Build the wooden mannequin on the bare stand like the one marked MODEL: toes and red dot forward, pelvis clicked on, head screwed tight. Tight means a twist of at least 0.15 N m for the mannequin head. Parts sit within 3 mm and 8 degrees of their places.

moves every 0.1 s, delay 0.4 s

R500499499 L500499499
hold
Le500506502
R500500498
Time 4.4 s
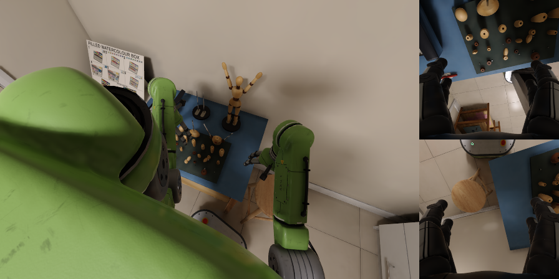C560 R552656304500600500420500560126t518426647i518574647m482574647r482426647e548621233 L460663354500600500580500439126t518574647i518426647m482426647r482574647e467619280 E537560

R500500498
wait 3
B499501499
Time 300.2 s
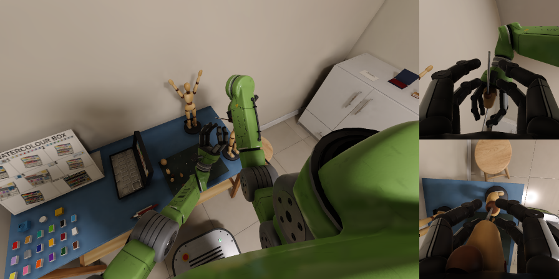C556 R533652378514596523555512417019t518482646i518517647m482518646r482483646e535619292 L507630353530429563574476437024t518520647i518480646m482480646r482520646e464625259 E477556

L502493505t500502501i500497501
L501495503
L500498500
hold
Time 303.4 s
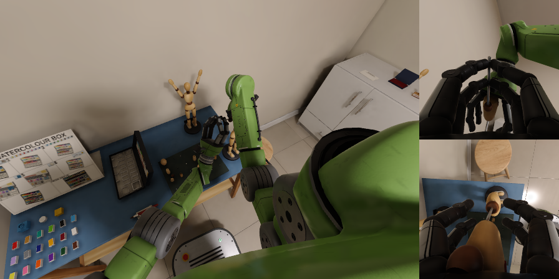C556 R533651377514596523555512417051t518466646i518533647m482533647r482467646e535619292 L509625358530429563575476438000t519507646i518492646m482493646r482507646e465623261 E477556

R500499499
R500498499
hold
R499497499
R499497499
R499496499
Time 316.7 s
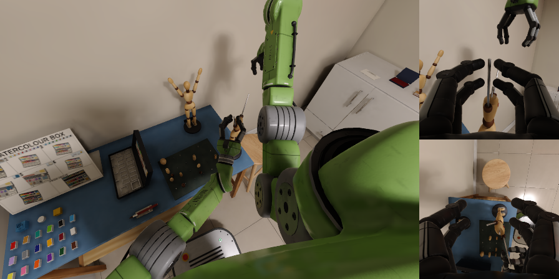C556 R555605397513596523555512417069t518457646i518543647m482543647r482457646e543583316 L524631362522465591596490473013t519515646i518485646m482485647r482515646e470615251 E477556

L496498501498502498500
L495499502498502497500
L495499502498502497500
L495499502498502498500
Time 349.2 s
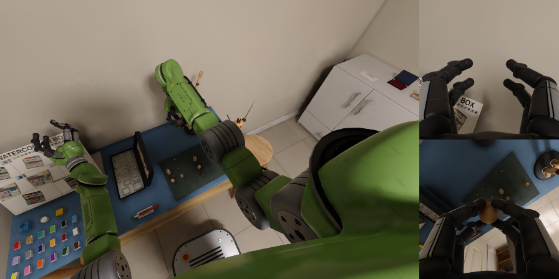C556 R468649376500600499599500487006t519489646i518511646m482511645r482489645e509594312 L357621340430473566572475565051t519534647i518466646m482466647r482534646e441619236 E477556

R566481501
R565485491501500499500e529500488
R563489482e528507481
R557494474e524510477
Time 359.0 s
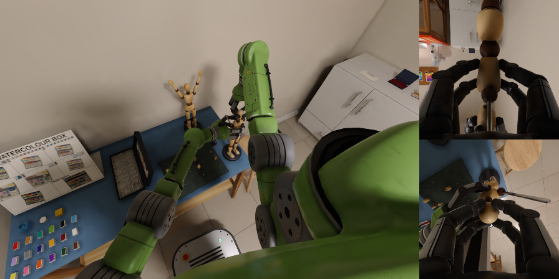C556 R533635376499600500599501511007t519488646i518511646m482511646r482489645e537594302 L532657377576534556441501580023t519519645i518480646m482478646r482521646e463616270 E477556

Ri500494498m500494498
Rr500506498
hold
R499500498
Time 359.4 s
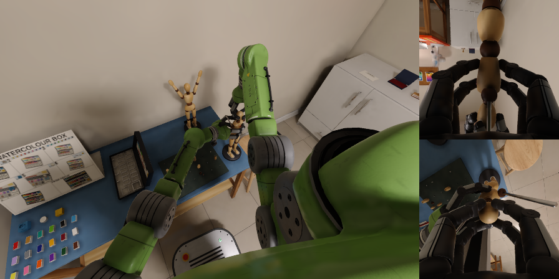C556 R532637376499600500599501511007t519488646i518511645m482511646r482489645e537596302 L532657377576534556441500581023t519519645i518480646m482478646r482521646e463615270 E477556

R499500498501504499500t499504499i500496499m500496499r500505499
R499501498500525499500i500497499m500497499r500504499
R499501498500548500500i500496499m500496499
R499501498500560500500t499505498i500495498m500495498r500506498
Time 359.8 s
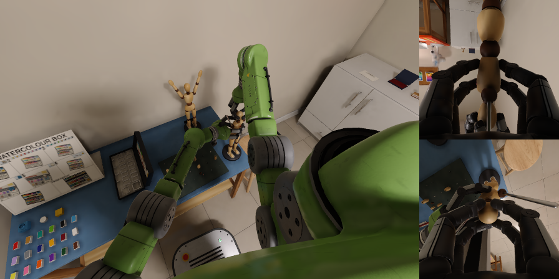C556 R532637376499600500599501511006t519488646i518510645m482510645r482489645e537596302 L532657377576534556441500580023t519519645i518480646m482478646r482521646e463616270 E477556

R499501498500563500500i500494498m500494498e500507502
R499501499500563500500
R500501498500564500500t499505498e500502503
R500500498500564500500e500500502
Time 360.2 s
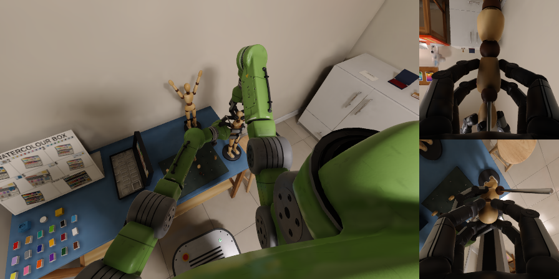C556 R532638376500600500598500478007t519488646i518510645m482511646r482489646e537598303 L532657377576534556441500580023t519519645i518480646m482478646r482521646e463616270 E477556

R500500498500564500500e500500502
R500501499500563500500e500501502
R500500499500564500500e500500502
R500500498500564500500e500501502
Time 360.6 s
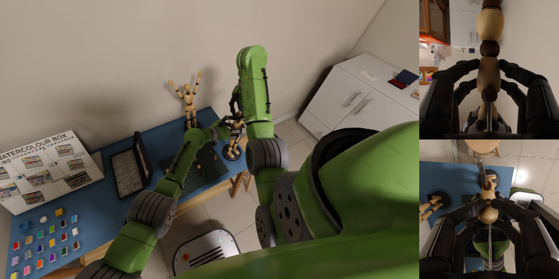C556 R532638376500600500545500411006t519488646i518510645m482511646r482489646e537600303 L532658377576534556441500580023t519519645i518480646m482478646r482521646e463616270 E477556

R500501498500563500500e500500502
R500500498500563500500e500500502
R500500498500564500500e500501502
R500501498500564500500e500500502
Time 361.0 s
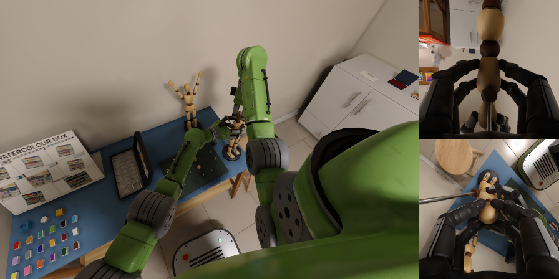C556 R532638376500600500458500409006t519488646i518510645m482511646r482489645e537600303 L532658377576534556441500581023t519519645i518480646m482478646r482521646e463616271 E477556

R500501498500564500500e500500503
R500501498499563500500e500501503
R500501498499564500500e500500503 Lt499473487i500541476
R500501498500564500500e500500502
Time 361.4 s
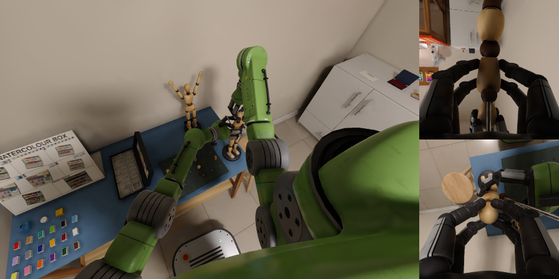C556 R532638376500600500403500475006t519488646i518510646m482511646r482490645e537601303 L532658377576534556441500581023t519519645i518480646m482478646r482521646e463616270 E477556

R500501498500564500500e500500501
R500500498500563500500e500500502
R500500498500563500500e500501502
R500501498500564500500e500502502
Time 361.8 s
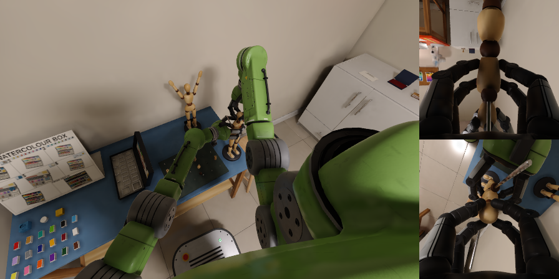C556 R532638376500600500420500560006t519488646i518510646m482511646r482490645e537601303 L532658377576534556441500581023t519519645i518480646m482478646r482521646e463616270 E477556

R499501498500564500500i500494498
R499501498500563500500t499502499i500498499m500498499r500501499
R499501498500559500500t499496500i500504500m500504500r500496500
R500500498500539500500t499493500i500509501m500508501r500492501
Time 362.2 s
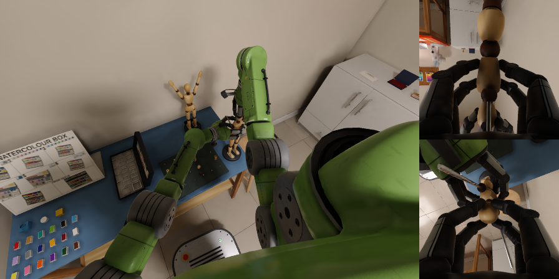C556 R532638376500600500497500600006t519488646i518510646m482511646r482490645e537601303 L532658377576534556441500581023t518519645i518480646m482478646r482521646e463616270 E477556

Rt499493500i500509501m500509501r500491501
Rt500494500i500508501m500508501r500492501
Rm500503501r500496501
Rt500499500i500501500r500499500
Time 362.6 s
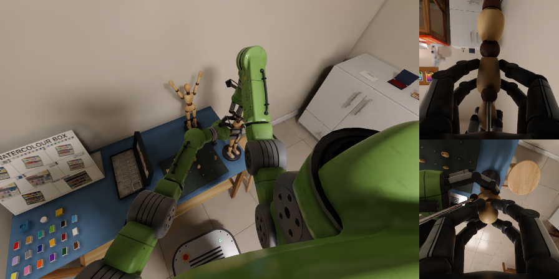C556 R532638376500600500575500566008t519487646i518511645m482511646r482489645e537603304 L532658377576534556441500580023t518519645i518480646m482478646r482521646e463616270 E477556

Rt500501500i500499500m500499500
Rr500501500
hold
R498498499i500499500
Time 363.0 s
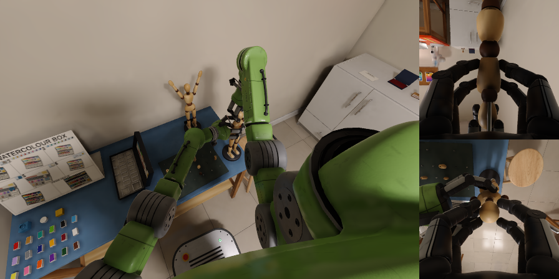C556 R532639376500600500583500555026t518479646i518521647m482521647r482480647e537604304 L532658377576535556441501580023t518519645i518480646m482478646r482521646e463615270 E477556

hold
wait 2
R499499498500476500500
R499499498500451500500
R500499499500439500500
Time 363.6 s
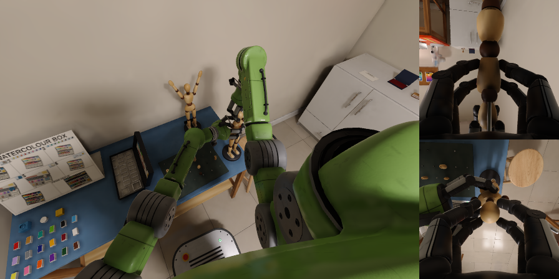C556 R532638376500600500583500555023t518480646i518520646m482520647r482480647e537604304 L532658377576535556441501580023t518519645i518480646m482478646r482521646e463615270 E477556

R500499499500438500500
R500499499500437500500
R499499498500437500500
R499498498500438500500
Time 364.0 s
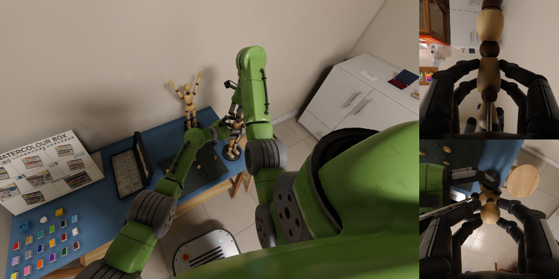C556 R532638376500600500552500585023t518480646i518519646m482520647r482480647e537602304 L532658377576534556441501580023t518519645i518480646m482478646r482521646e463615270 E477556

R499499498500438500500e500494500
R499499498500438500500e500499501
R500499499500438500500e500501502
R500499499500438500500e500500502
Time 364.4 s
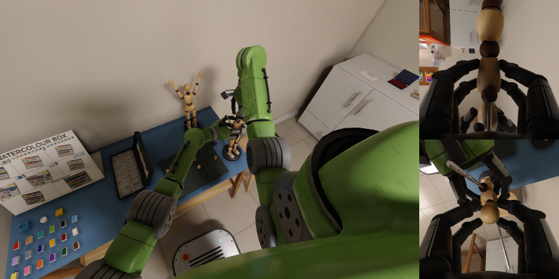C556 R532638376500600500466500594023t518480646i518519646m482520647r482480647e537598302 L532658377576534556441501580023t518519645i518480646m482478646r482521646e463615270 E477556

R500499498500438500500e500500502
R499499498500438500500e500501501
R499498498500438500500e500501502
R499498498500437500500
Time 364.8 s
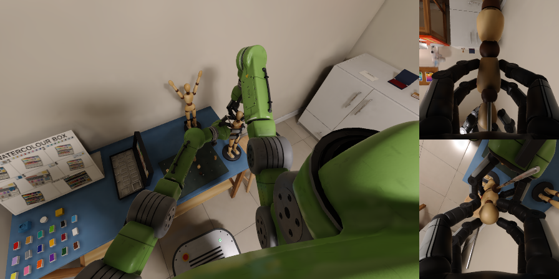C556 R532638376500600500406500534023t518480646i518519646m482520647r482480647e537596302 L532658377576535556441501580023t518519645i518480646m482478646r482521646e463615270 E477556

R499499499501437500500e500498500
R500499499501438500500e500501500
R500499498500438500500e500502501
R499498498500438500500e500500501
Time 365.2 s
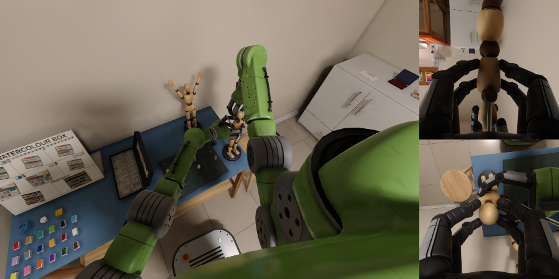C556 R532638376500600500414500448023t518480646i518519646m482520647r482480647e537596302 L532657377576535556441501580023t518519645i518480646m482478646r482521646e463615270 E477556

R499499498500438500500e500501501
R499499499501437500500e500501501
R500499499501437500500e500502502 Le500500501
R500499498501438500500e500501501
